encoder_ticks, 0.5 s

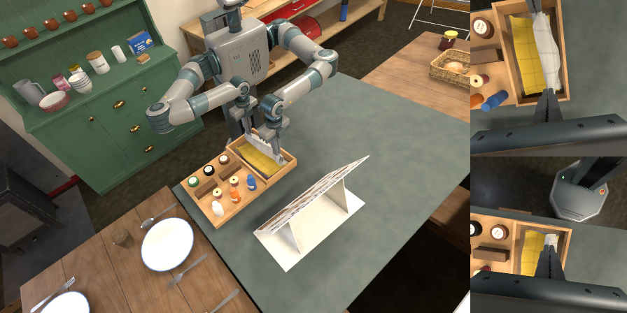R joints 101 45 -95 140 -83 86 84, 404 -184 114, 0 0 -100, -17 99 0, 3. L joints 93 -4 -87 74 92 -93 -91, 597 -150 114, 0 0 -100, -17 98 0, 2. Torso joints 622. Base. Camera 1253 -517 985, -64 17 -75, 46 87 -19
3193,2559,968,3637,1101,3031,3008,3,3101,2001,1053,2894,3091,993,1009,2,622,0,0,2048

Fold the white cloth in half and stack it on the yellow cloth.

3145,2630,936,3637,1029,3021,2940,3,3068,1938,1034,2806,3061,1021,981,3,622,0,0,2048
